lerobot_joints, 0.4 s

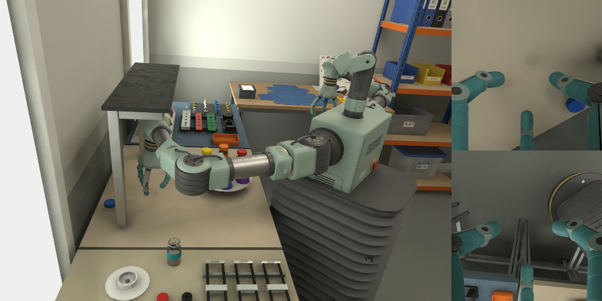R joints 100 86 -70 126 -133 150 48, 294 -427 1007, 0 0 -100, -40 92 0, 73, tips 0 -44 146, 39 22 146, -38 22 146. L joints 83 66 -76 91 -136 116 107, 501 459 890, 8 4 -100, -53 85 0, 64, tips 0 40 146, 34 -20 147, -35 -20 146. Torso joints 281. Base. Camera -309 1082 1539, 55 -71 -44, -76 -64 7
{"right_j1.pos": 100.1, "right_j2.pos": 86.4, "right_j3.pos": -70.0, "right_j4.pos": 125.6, "right_j5.pos": -132.5, "right_j6.pos": 149.8, "right_j7.pos": 48.3, "right_grip.pos": 51, "right_thumb_x.pos": 0.0, "right_thumb_y.pos": -44.3, "right_thumb_z.pos": 145.9, "right_index_x.pos": 38.6, "right_index_y.pos": 21.9, "right_index_z.pos": 146.4, "right_middle_x.pos": -38.3, "right_middle_y.pos": 22.5, "right_middle_z.pos": 146.0, "left_j1.pos": 82.7, "left_j2.pos": 65.6, "left_j3.pos": -75.6, "left_j4.pos": 91.1, "left_j5.pos": -136.0, "left_j6.pos": 116.4, "left_j7.pos": 107.3, "left_grip.pos": 45, "left_thumb_x.pos": 0.0, "left_thumb_y.pos": 40.0, "left_thumb_z.pos": 146.4, "left_index_x.pos": 34.4, "left_index_y.pos": -19.7, "left_index_z.pos": 146.6, "left_middle_x.pos": -34.7, "left_middle_y.pos": -19.9, "left_middle_z.pos": 146.4, "t1.pos": 280.7, "forward.pos": 0.0, "left.pos": 0.0, "turn_left.pos": 0.0}

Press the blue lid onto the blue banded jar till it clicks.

{"right_j1.pos": 100.1, "right_j2.pos": 86.4, "right_j3.pos": -70.0, "right_j4.pos": 125.6, "right_j5.pos": -132.5, "right_j6.pos": 149.8, "right_j7.pos": 48.3, "right_grip.pos": 51, "right_thumb_x.pos": 0.0, "right_thumb_y.pos": -45.0, "right_thumb_z.pos": 146.0, "right_index_x.pos": 39.7, "right_index_y.pos": 22.6, "right_index_z.pos": 146.4, "right_middle_x.pos": -38.2, "right_middle_y.pos": 22.1, "right_middle_z.pos": 146.0, "left_j1.pos": 85.1, "left_j2.pos": 55.0, "left_j3.pos": -78.0, "left_j4.pos": 53.8, "left_j5.pos": -135.6, "left_j6.pos": 111.6, "left_j7.pos": 88.6, "left_grip.pos": 45, "left_thumb_x.pos": 0.0, "left_thumb_y.pos": 39.4, "left_thumb_z.pos": 146.6, "left_index_x.pos": 33.8, "left_index_y.pos": -19.6, "left_index_z.pos": 146.8, "left_middle_x.pos": -35.0, "left_middle_y.pos": -19.9, "left_middle_z.pos": 146.3, "t1.pos": 280.7, "forward.pos": 0.1, "left.pos": 0.0, "turn_left.pos": 0.0}
